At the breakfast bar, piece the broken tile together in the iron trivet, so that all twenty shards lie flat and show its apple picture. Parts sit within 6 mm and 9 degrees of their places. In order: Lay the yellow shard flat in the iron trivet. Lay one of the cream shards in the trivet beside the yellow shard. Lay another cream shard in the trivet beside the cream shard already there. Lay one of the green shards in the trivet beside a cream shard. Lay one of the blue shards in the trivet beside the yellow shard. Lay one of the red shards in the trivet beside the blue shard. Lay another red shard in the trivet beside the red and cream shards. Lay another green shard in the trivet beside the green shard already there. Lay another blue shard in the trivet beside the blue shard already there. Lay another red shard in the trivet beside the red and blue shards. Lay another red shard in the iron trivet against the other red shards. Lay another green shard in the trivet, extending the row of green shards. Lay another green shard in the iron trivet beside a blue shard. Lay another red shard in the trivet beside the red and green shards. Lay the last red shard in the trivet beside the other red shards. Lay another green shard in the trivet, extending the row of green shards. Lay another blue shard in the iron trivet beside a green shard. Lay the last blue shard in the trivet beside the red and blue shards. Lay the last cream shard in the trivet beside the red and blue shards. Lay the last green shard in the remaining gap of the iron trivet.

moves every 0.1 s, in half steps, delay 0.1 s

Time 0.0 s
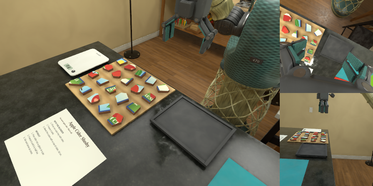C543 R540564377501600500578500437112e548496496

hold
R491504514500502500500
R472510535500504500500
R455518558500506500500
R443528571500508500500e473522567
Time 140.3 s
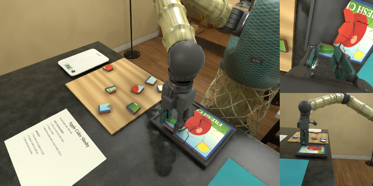C543 R531614342500600500567500426042e529531459

R500508500
R500508502
R504508502
R506506504
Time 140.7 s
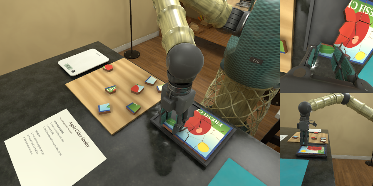C543 R531616342500600500567500426042e529531459

R504504502
R500502500
R502502496
R504502492
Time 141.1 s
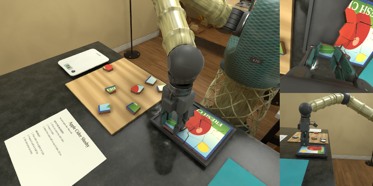C543 R531617342500600500567500426042e529531459

hold
hold
hold
R500498500500500500510
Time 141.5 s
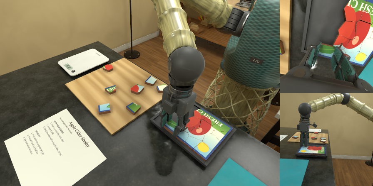C543 R532617341500600500567500426042e529531458

R500498500500500500508
hold
hold
hold
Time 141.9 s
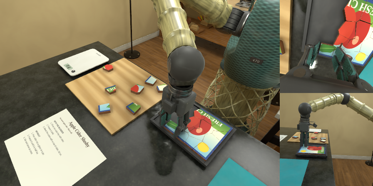C543 R532617341500600500567500426050e529531458

hold
R498486504500504500508
R491472516500512500500
R470468549500536502500e490478552
R450478584500558500500e482476581
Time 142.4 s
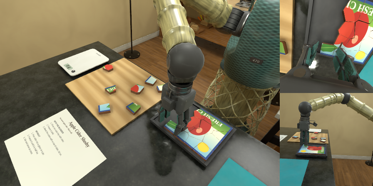C543 R529613346500600500557500418058e529528463

R437488603500572500500e480476597
R433494607500576500500e485478599
R435498605500576500500e488480597
R437500605502576500500e490484595
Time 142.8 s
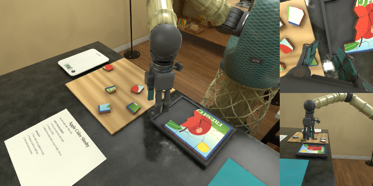C543 R517611366500600499512499401058e526524485

R435504605502576500500e492488592
R437510601500572500500e496492586
R453514576500556500500e497498564
R472516545502534500500
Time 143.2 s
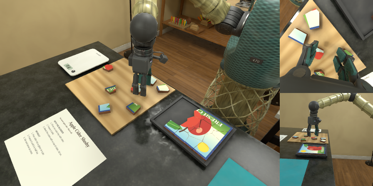C543 R503613390500600499456499410058e525522503

R489514519502516500500
R498508504
hold
R500500500
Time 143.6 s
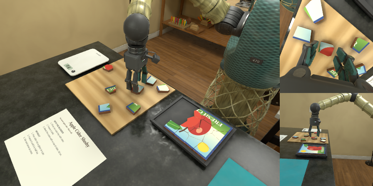C543 R502616392500600500449500414058e525522505

hold
hold
hold
hold
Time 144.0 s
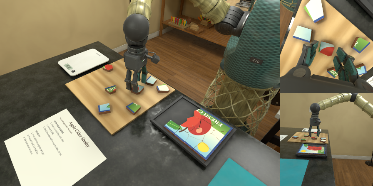C543 R502616392500600500449500414058e525522505

hold
R502500498
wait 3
R502506498
R502516498
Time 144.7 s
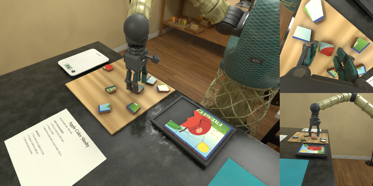C543 R502616392500600500450500414058e524523505

R500518500
R500514500
hold
R502502500
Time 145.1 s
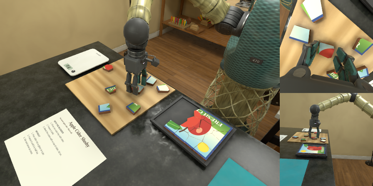C543 R502619392500600500449500414058e524523504

hold
hold
R502500500500500500487
hold
hold
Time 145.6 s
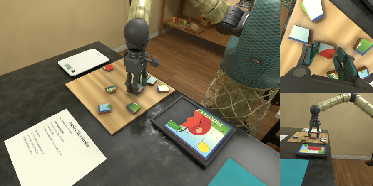C543 R502620392500600500449500414051e524523504

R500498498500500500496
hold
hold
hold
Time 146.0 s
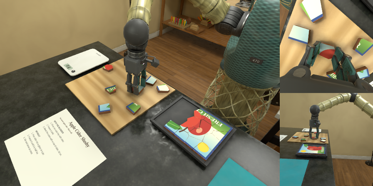C543 R502619392500600500449500414048e524523504

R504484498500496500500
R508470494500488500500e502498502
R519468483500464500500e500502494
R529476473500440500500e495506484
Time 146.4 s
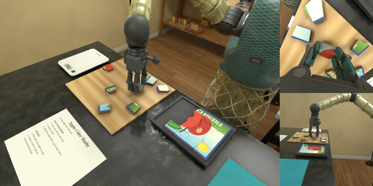C543 R504614389500600500467500406048e524523504

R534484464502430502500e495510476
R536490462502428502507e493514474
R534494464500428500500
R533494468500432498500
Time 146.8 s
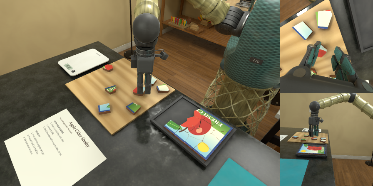C543 R511612382500600500520500402045e523525498

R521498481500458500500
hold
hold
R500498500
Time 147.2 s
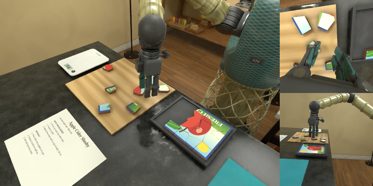C543 R513612380499600500532501405045e523526496

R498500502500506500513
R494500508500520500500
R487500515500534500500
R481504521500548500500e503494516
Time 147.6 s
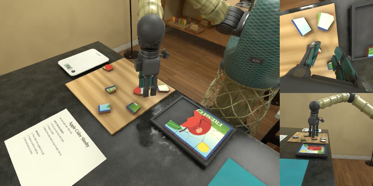C543 R511612382500600500514500401045e524524497

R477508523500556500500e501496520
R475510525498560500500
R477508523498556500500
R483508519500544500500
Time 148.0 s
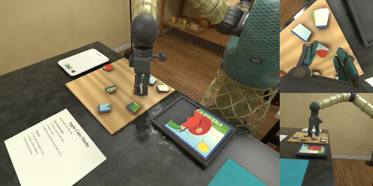C543 R506614387500600500476500403058e524523501

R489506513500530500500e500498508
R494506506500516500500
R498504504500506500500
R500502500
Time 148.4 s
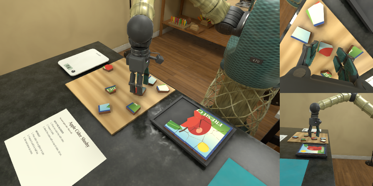C543 R504616389500600500462500408058e525522502

hold
hold
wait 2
R502500500
hold
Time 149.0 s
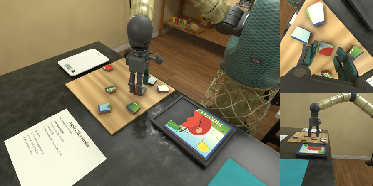C543 R504616389500600500462500408058e525522502

R502500502
hold
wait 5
R498508502500504500500
R498516506500508500500
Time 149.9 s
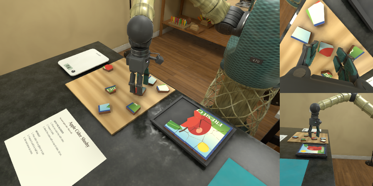C543 R504616389500600500462500408058e524522502

R498516504500508500500
R500512502
hold
R502502500
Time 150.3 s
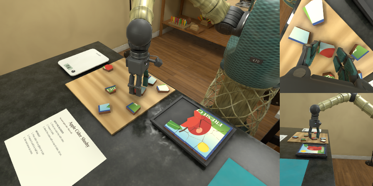C543 R504619390500600500458500409058e524523502

hold
hold
R502500500500500500487
hold
hold
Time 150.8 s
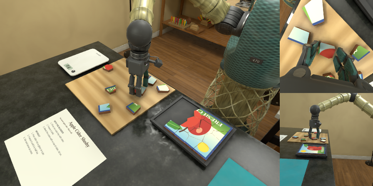C543 R504620390500600500458500409054e524523502

hold
R500500498500500500496
hold
hold
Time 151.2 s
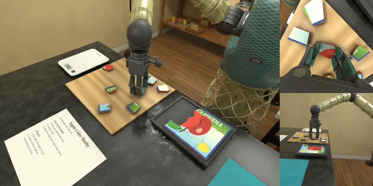C543 R504620390500600500458500409048e524523502

hold
R504484498500494500500
R508470494500484500500e502498502
R521466481500460500500e500502494
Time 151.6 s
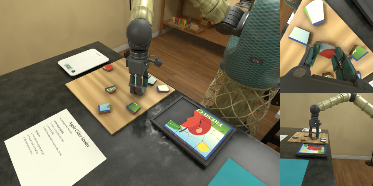C543 R505617389500600500463500407048e524523502

R531474469500436500500e495508482
R534484462502426502500e495512474
R536490462500424502500e493514472
R536494464500424500500e493516472
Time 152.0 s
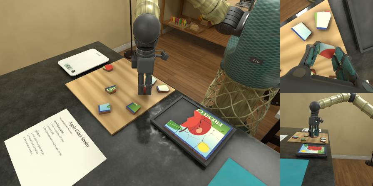C543 R511613382500600500514500401048e523525498

R536492464500424500500e495514470
R536496462500424500500e495516468
R536494462500424500500e495516468
R536496464500422500500e497516468
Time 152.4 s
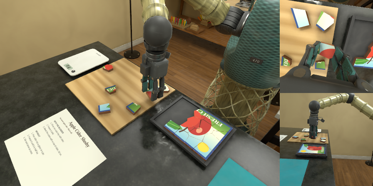C543 R520611373500600500571500429048e522528491

R536496462500422500500e497516468
R536498462500424500500e496516466
R536498462500424500500e498516466
R534498464500424500500e498516466
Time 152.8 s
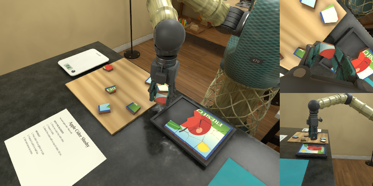C543 R526611365500600500596500473048e521531483

R536498464500424500500e500516466
R536498462498424500500e500516464
R536502462500422500500e500518464
R534502464500422500500e502518462
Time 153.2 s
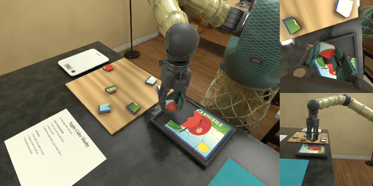C543 R533611357500600500595500530048e521535475

R534506464500426500500e502520464
R529510471498442500500e501518470
R521514481500460500500e499514478
R510510492500478500500
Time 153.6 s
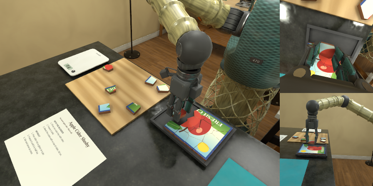C543 R539613351500600500573500568048e522538469

R502508498
R500504500
hold
hold
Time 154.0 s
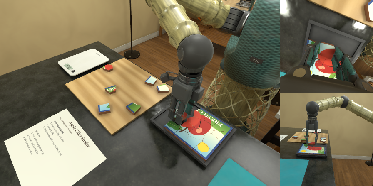C543 R539614351500600500571500570048e521539468

hold
R502502500
R502506500
R502508500
R500508500
R500510500
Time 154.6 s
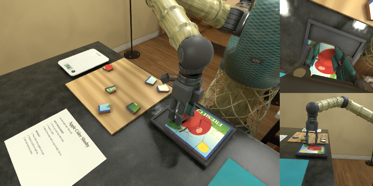C543 R540616351500600500571500570048e521540468

R502510500
R504506496
R504500492
R504498492
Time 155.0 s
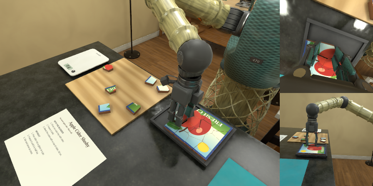C543 R540617350500600500571500570048e521540467

hold
hold
R500500500
hold
hold
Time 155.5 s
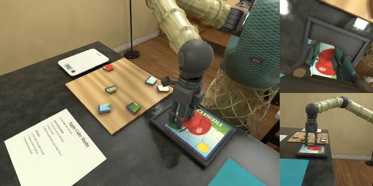C543 R540617349500600500571500570048e522540466

R502500500500498500510
R502500500500498500508
hold
hold
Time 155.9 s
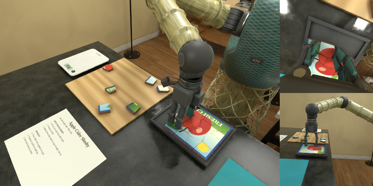C543 R540617349501600500571500571056e522540466

hold
R500498500
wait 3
R494486506
R485474517e495496522
R460472546500498502500e482500553
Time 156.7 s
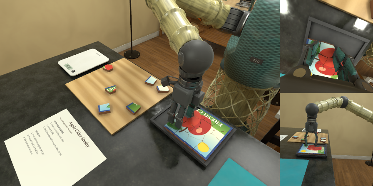C543 R539616350500600500571500571056e521539468

R433480573500496502500e474506581
R420486588500496500500e470510595
R418494588500496498500e472516597
R420496586500496500500e476518595
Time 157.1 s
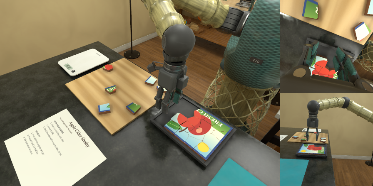C543 R523612368500600499568500573056e516542488

R420496588502496502500e480522593
R418496590502496502500e484522591
R416498590500496500500e488524589
R418500590500496500500e492524586
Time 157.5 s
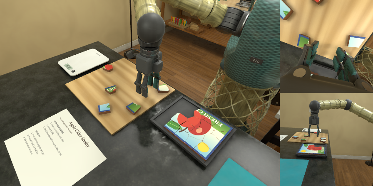C543 R508611386500600499566501575056e512547508

R420500588502494500500e494528582
R418498588e496530576
R418500588502496502500e500530576
R418502590502496502500e501530572
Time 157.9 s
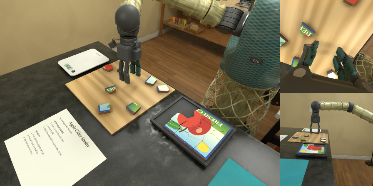C543 R488612408500600499563500577056e512553526

R418502588500496502500e503530568
R418504586500496500500e505530564
R424508584502494500500e504530554
R441510565e504524540
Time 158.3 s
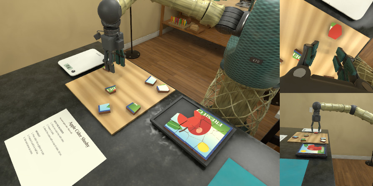C543 R473613425501600499561500579056e513560540

R464512542
R483510519
R496506502
hold
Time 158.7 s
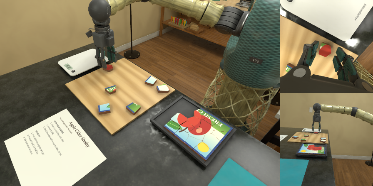C543 R465615434501600500560500580056e513562543

R504500498
hold
hold
R500500500
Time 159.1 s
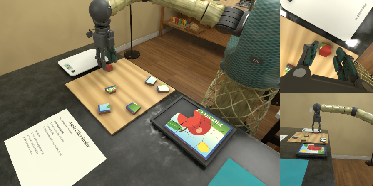C543 R466615433500600500560500580056e513563544

hold
hold
hold
hold
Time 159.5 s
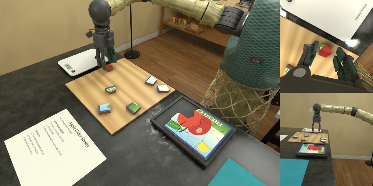C543 R466615433500600500560500580056e513562543

R502496498
R504496498
hold
hold
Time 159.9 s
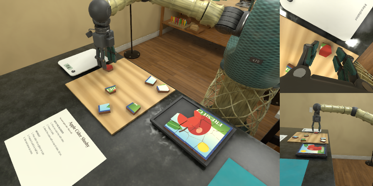C543 R466615433500600500560500580056e514562543

hold
R502508500
R504516500
R504518500
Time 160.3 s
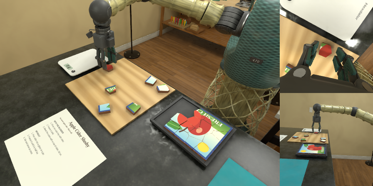C543 R466617433500600500560500580056e513563544

R502514498
R500508498
hold
R502500500
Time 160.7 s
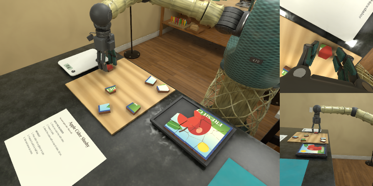C543 R466619433500600500560500580056e513563543

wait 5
R500498500
hold
hold
R502500500
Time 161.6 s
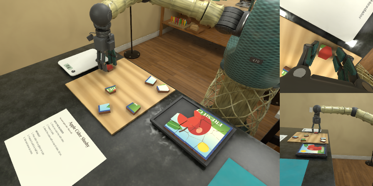C543 R466619433500600500560500580056e513563544

hold
R502498500500500500484
R502498500
hold
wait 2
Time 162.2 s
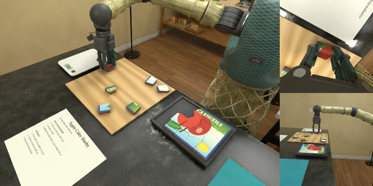C543 R466619433500600500560500580042e513563544

R502500500500500502496
hold
hold
hold
